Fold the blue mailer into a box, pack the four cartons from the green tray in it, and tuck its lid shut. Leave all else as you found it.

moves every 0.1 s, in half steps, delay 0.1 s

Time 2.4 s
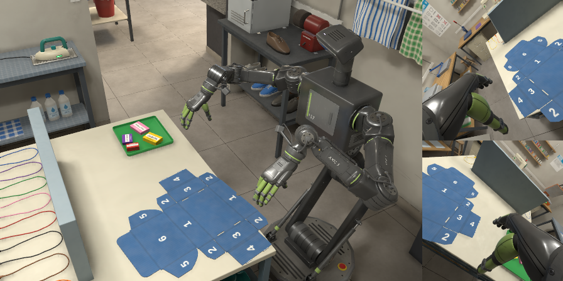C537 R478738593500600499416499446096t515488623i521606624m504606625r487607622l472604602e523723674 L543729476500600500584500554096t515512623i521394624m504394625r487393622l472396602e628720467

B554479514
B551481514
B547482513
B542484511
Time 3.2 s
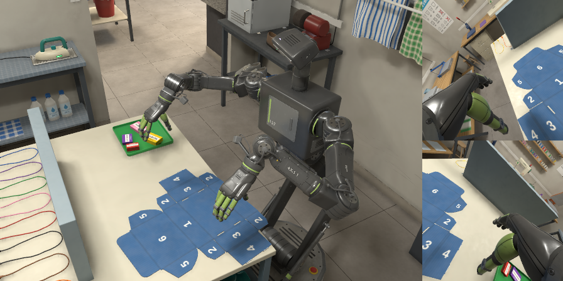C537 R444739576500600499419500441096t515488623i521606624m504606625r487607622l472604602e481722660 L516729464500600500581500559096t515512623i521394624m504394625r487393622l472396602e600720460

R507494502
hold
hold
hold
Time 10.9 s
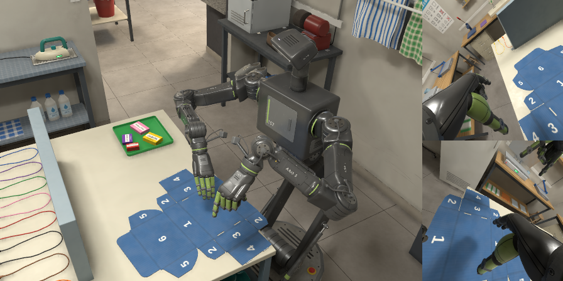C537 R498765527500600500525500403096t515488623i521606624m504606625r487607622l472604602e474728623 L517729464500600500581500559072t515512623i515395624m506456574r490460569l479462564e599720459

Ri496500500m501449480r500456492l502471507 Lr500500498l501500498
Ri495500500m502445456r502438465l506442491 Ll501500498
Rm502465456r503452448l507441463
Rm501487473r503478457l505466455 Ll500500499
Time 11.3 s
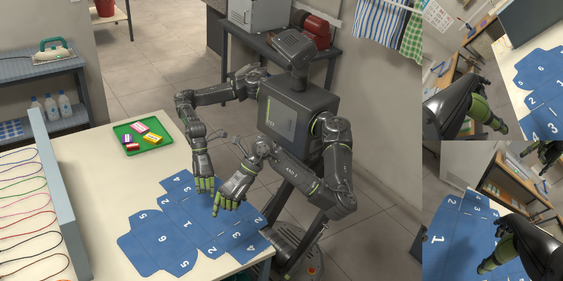C537 R498765527500600500525500403074t515488623i516605624m505549595r488550602l475558604e474728623 L517729464500600500581500559072t515512623i515395624m506456574r490460566l479462561e599720459

Rl501493468
Rm500499495l500501489
Rr500500496l501500495 Ll500499499
Rt500501500i500499500 Lt500499501i500502501
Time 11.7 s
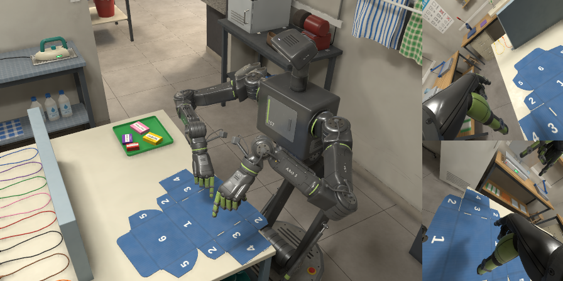C537 R498765527500600500525500403071t515488623i515604624m506544576r491540569l479539563e474728623 L517729464500600500581500559072t515512623i515395624m506456574r490460566l479461560e599720459

R501514501t500512501i500488501l500500497e500500500 L509512513500510500500t500488501i500517499
R501538501t500512502i500488501 L521534527500524503500
R501564501t500513499i500491499 L532550536501534504500t500486501i500513496
R503588503t500511493i500492492 L535554539501538504500i501513483
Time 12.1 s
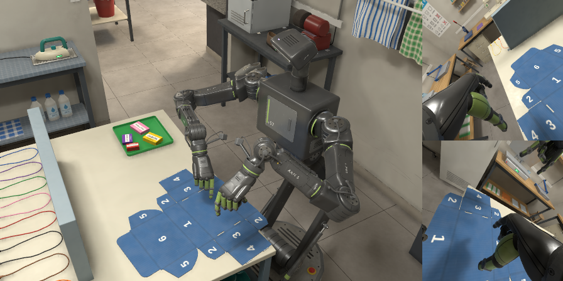C537 R498771527500600500525500403054t515498625i515591626m506544575r491540566l479539560e474731624 L519734467499600500587501549053t515501626i515411623m506456574r490460566l479461560e607724459

R503586503499498501500t501508498i500497500m500500499r500500499 L535554539501538504500t500496498i501511485
R503570503t500515501i500485499m500500497r500500497l500501498 L532554539501538504500t500494493i500506490
R501552501t500500499i500499496m500499500r499500500l501500500 L532552539501536504500t500490485i500501497
R501546501t500503498i500498499m500500501l501500500 L532554539501536504500t500490483i500501499
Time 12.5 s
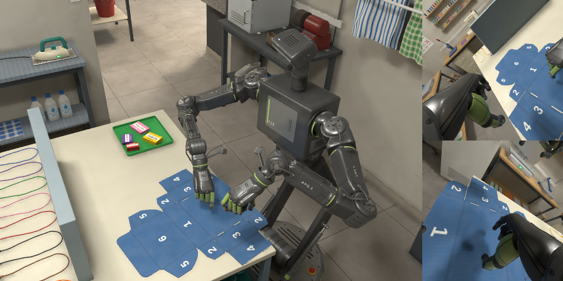C537 R499788527500600500526500403035t516512623i515581624m506544573r491540565l479539559e477739625 L526746475496600501597504522038t516492622i516423609m506456574r490460566l479461560e621729460

R501542501t501510500i501492499m500500499r500501499l500500499 L532554539501538504500t500493492i500500499
R501536501t499497497i499503497m500500501r500501500l500500501 L532552539501538504500t500496501i501506498m500500499r500500498l500500499
R500530506t499502499i500498499m501500500l500500501 L532552539501536504500t500499499i500501500m500500501r500499500l500501500
R500532506t500513497i501493498m500500498r500500498l500500499 L529554536501536504500t500497497i500504499m500500499r500500499
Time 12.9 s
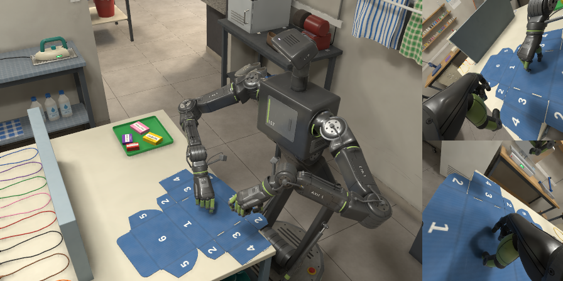C537 R499794527499600499525500403035t515512620i515579620m506543574r490541565l479539559e478742624 L533758484493600502600507494027t516483611i516426607m506456574r490460565l479461559e632731462

Rt502521496i502483496m500500497l501500497 L528556534501538504500t501492495i501506498m500500497r500499498l500500498
Rt501516497i502488497m500500497r500500497 L528556534501538504500t500502500i500499500m500501500r500500501l501500500
Rt500510497i500497498m500500497r500500497l501501497 L529556536503536503500t500502499i499495501m500500501r500500501
Rt500502499i499507500m500500497r500500497 L529554536500536503500t500504499i499494502m500500502
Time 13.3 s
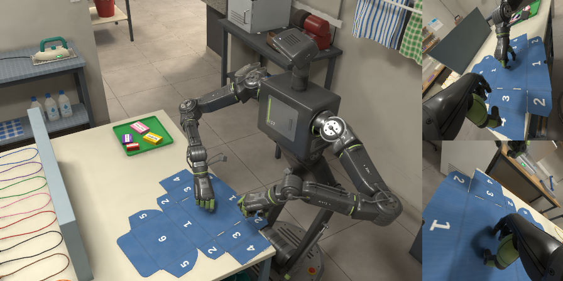C537 R498795528499600500525501403018t516521615i517565616m506544570r490540562l479539556e478742624 L541772493491599506592510463025t516481608i517426607m506457573r490460566l479461559e640732464

Rt500497501i499510501m500500497l500500498 L531554534500538503500l500500501
Rt500493502i499512502m500500497r500500497l500500498 L531556534501538504500
Rt500492503i499513503m500500497l500500498 L529556533501536504500
Rt500492503i499512503m500501498r500501498 L527558533500534503500
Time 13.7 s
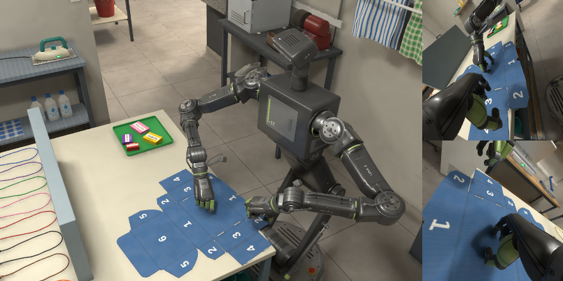C537 R498796527499600499526500403022t515520614i517570615m506544567r490540559l479540554e478742624 L546783499490599508580513442027t516482606i516424608m506456574r490460566l479461560e642735466

Rt500492502i499511502m500501500r500501500l500501500 L518554527500526503500
Rt500492502i499510502m500500502r500501502l500500502 L509548516501516501500
Rt500492502m500499504r500500503 L505542509e496512504
Ri499509502m500499504r500500503l500499503 L501536504500502500500
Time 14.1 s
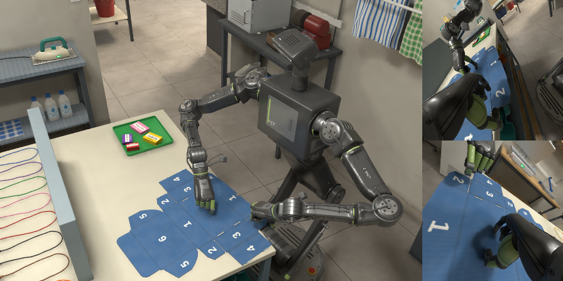C537 R499795526499600499526499403027t515518615i516575616m506544567r490541560l479540554e478742624 L550794504490599510569514430027t516482606i516424608m506456574r490460566l479461560e642739468

Rt501492502m500500503r500500503 L499526501
Ri499508502m500500502l501499502
Ri499508502m500500502r500500502
Rt501492502l500500501
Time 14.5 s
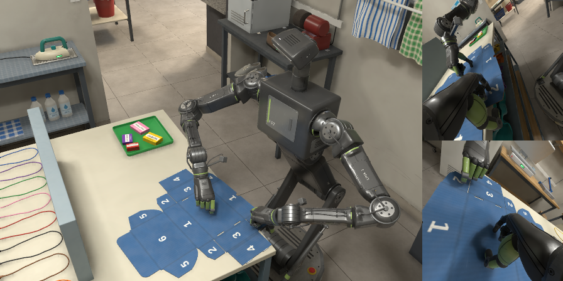C537 R499795526499600498526499403027t515517615i516576616m506543572r491541564l479539558e478742624 L550799504490599510569514429027t516482606i516424608m506456574r490460566l479461560e641740468

Rm500500502l500500501
Rr500499501
Ri499508502
Rl500500501 L499496501
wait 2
L499500501
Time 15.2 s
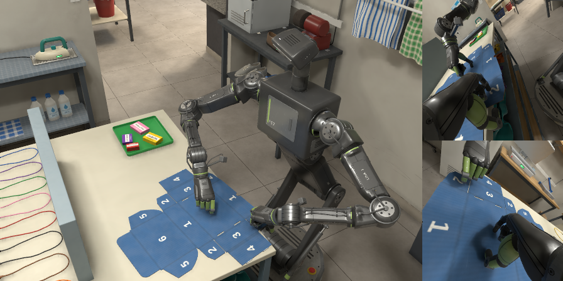C537 R499795526499600498526499403028t515517615i516577616m506543573r491540565l479539559e478742624 L550799504490599510569514429027t516482606i516424608m506456574r490460566l479461560e641740468

R500524508 L496508504
R500526508 L493516507
L486512515
L482508522
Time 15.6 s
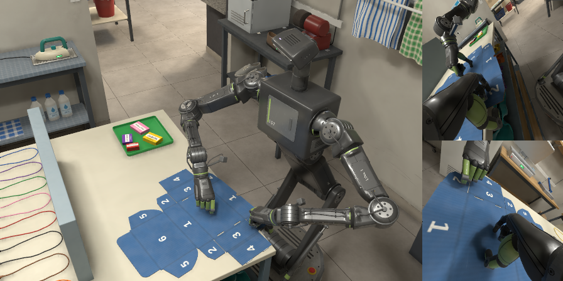C537 R499795526499600498526498403028t514517615i516576616m506543573r491540565l479539559e479742624 L549800505489599510569515429026t516482606i517427605m506456574r490460566l479461560e640742468

L485496519501500501500i499495503
R498528510 L491482514504500504500
L492476509508500506500i499495503
L494474508511500509500i500499500
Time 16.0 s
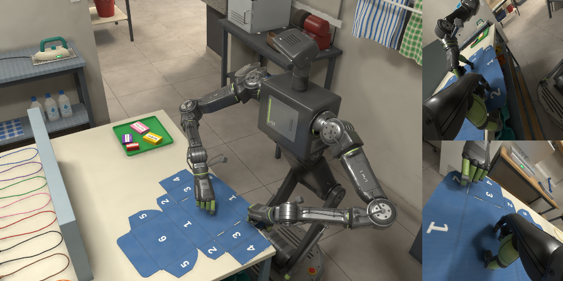C537 R499795526499600498526498403029t514516615i516576616m506543573r491540565l479539559e479742624 L547797507487598513569519430030t516484607i516422608m506456574r490460566l479461560e640742468

L494470508516500515500i500501499
L491466511521500521500t499497499
L486460515524500524500
L483454517523500523500
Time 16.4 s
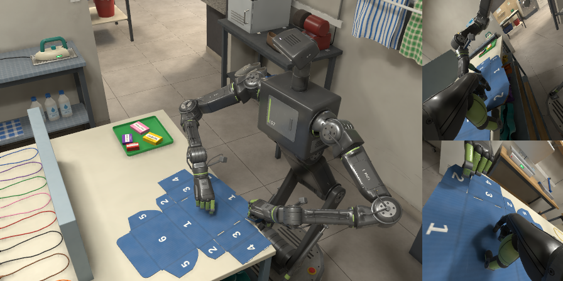C537 R499795526499600498526498403030t513516615i516577616m506543573r491540565l479539559e479742625 L545790510473593527564538434028t516482606i516423607m506456574r490460566l479461560e644741470

L479452521521498521500
L476458527520498520500
L473466532512500511500
L470476538
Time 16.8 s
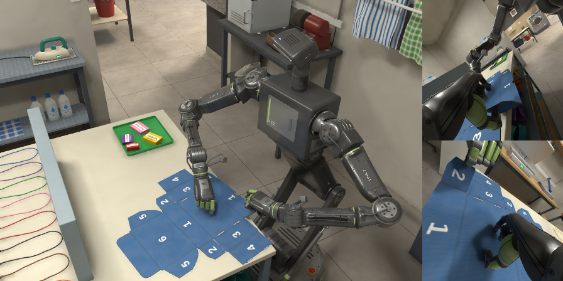C537 R499795526499600498526498403029t513516615i516577616m506543573r491540565l479539559e478742624 L540780517462584539559554440027t516482606i516423607m506456574r490460566l479461560e643745471

L467492541e465516494
L465506542e462520496
L468516539t501500500
L471522537t501501500
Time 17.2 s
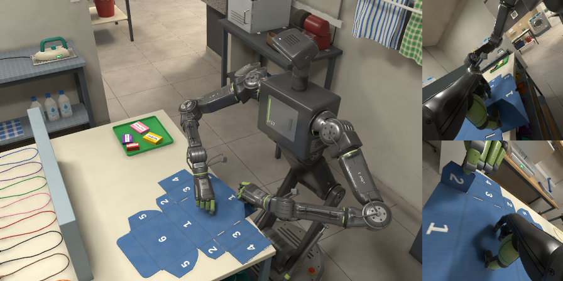C537 R499795526499600498526498403029t513516615i516577616m506543573r491540565l479539559e478742624 L533782525462584539559554440027t516481606i516423607m506456574r490460566l479461560e635749471

L473528532
L476530530
L480534523t500501500
L486532518
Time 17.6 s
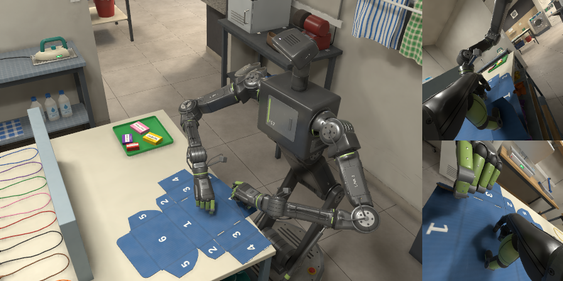C537 R499795526499600498526498403029t513516615i516577616m506543573r491540565l479539559e479742624 L528788531462584539559554440027t516482606i516423607m506456574r490460566l479461560e629756474

L492524509t500501500
L496514504
hold
Lt500501500
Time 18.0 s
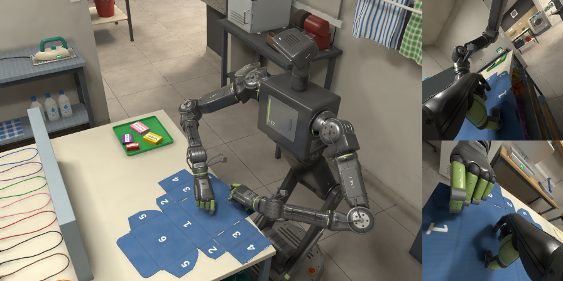C537 R499795526499600498526498403029t513516615i516577616m506543573r491540565l479539559e479742624 L527792532462584539559554440028t516483606i516423607m506456574r490460566l479461560e628758475

hold
L500498500501500501500
L508480491
L517460477500500500500
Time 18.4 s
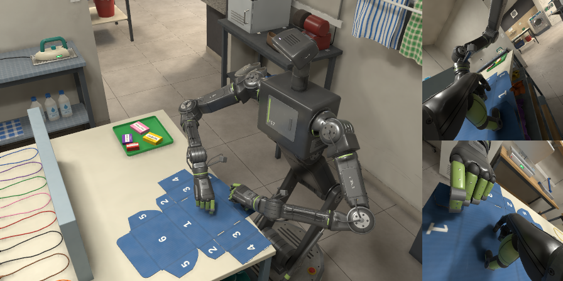C537 R499795526499600498526498403029t513516615i516577616m506543573r491540565l479539559e479742624 L528790532462584539559554440028t516483607i516423607m506456574r490460566l479461560e629757475

L529440461497500497500
L537430448495500494500
L539436433489500488500
L531454424485500484500t500499500e526428472
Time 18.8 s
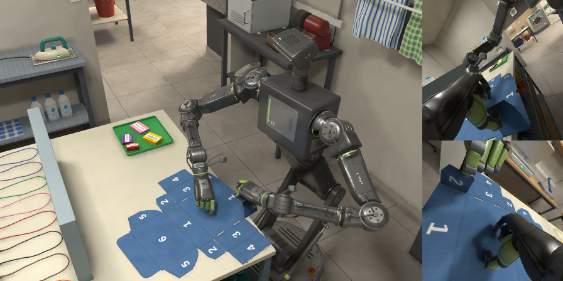C537 R499795526499600498526498403029t513516615i516577616m506543573r491540565l479539559e479742624 L536777520466587534561549438028t516483607i516423607m506456574r490460566l479461560e637744469

L497484419485496484500
L461510414487494485500
L441524416488494487500
L435528419488494487500
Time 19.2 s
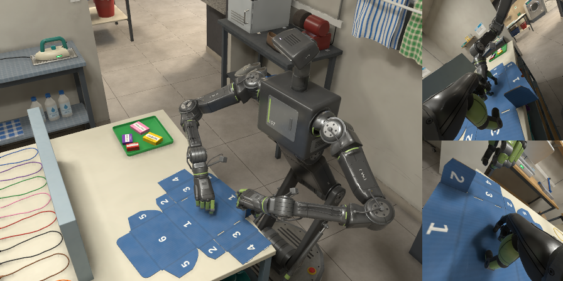C537 R499795526499600498526498403029t513516615i516577616m506543573r491540565l479539559e479742624 L531777502475594524568535436028t516482607i516423607m506456574r490460566l479461560e631741465

L435530421489494488500
L436530423489492488500
L435530421488492489500
L436530423488494489500
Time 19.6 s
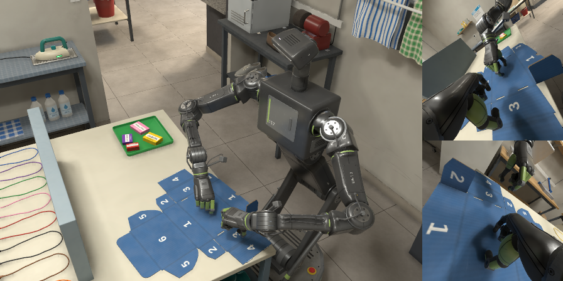C537 R499795526499600498526498403030t513516615i516577616m506543573r491540565l479539559e479742624 L516785482483597515575523438028t516482607i516423607m506456574r490460566l479461560e615745465

L439534426489494491500e422496503
L443536433489492491500
L461538454492494494500
L481538479
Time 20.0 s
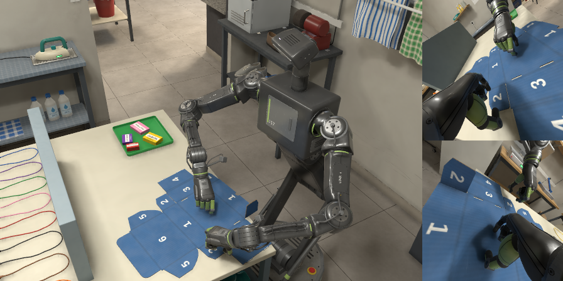C537 R498795526499600498526498403030t514516615i516577616m506543573r491540565l479539559e479742624 L506792470489599510578515439028t516482607i516423607m506456574r490460566l479461560e600744467

L493538493
L499534499
L500522500
hold
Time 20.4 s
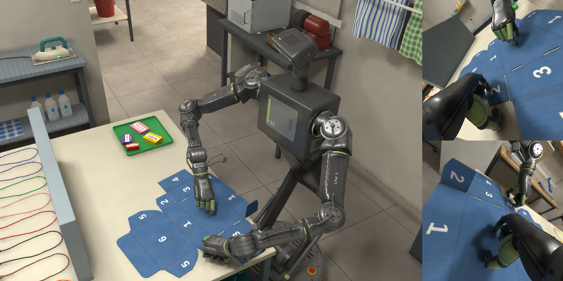C537 R499795526499600498526498403030t513516615i516577616m506543573r491540565l479539559e479742624 L505798469488599509578515440027t516482606i516423607m506456574r490460566l479461560e598747469

L501506501499500499500t500501500
hold
hold
L497504508501498501500t500502500
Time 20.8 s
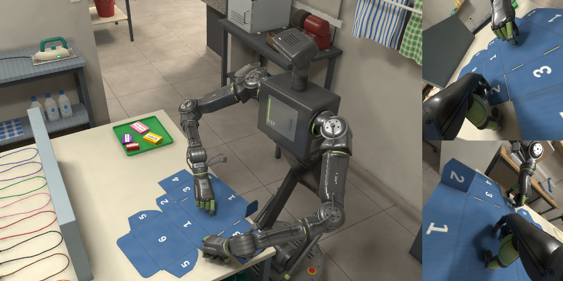C537 R499795526499600498526498403029t513516615i516577616m506543573r491540565l479539559e479742624 L505798469489599508578514439027t516482606i516423607m506456574r490460566l479461560e598747469

L493502517501496501500
L489502521
L488502519t500501500
L491496514504500504500
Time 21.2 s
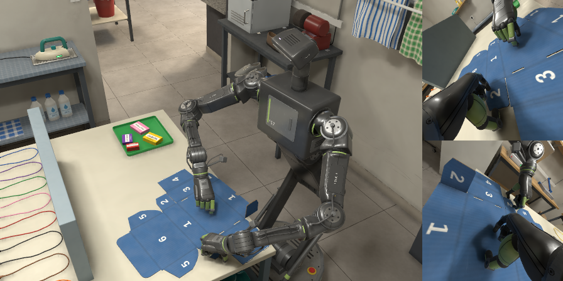C537 R499795526499600498526498403030t513516615i516577616m506543573r491540565l479539559e479742624 L503798471489599508579514441030t516484607i516423607m506456574r490460566l479461560e597747469

L494488511509500510500
L495482510513500515500t501498499
L495478510515500519500t501497499
L495474512517500522500t501496498
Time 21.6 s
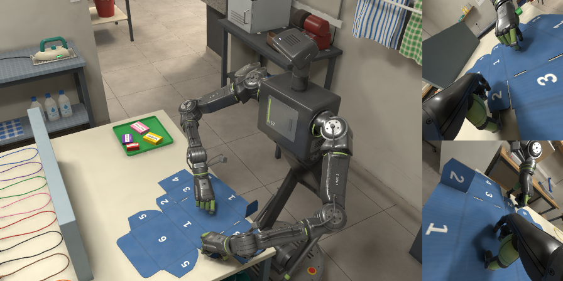C537 R499795526499600498526499403030t513515615i516576616m506543573r491540565l479539559e479742624 L503795472479597515577526442031t515486608i516423607m506456574r490460566l479461560e600749469

L494468514520500525500
L491466516520500525500t502495498
L490466519519500524500
L486468523516500521500
